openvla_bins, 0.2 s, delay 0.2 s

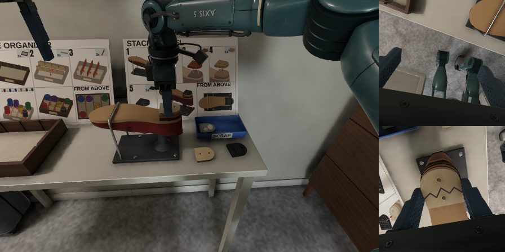R -57 -55 483, 0 80 60, 7 60 -80, 53. L -309 -121 301, 0 79 61, 98 -12 15, 110. Base. Camera 404, 0 -79 -61

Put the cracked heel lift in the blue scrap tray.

132 117 122 128 130 130 94 128 128 128 128 128 128 255 128 128 128
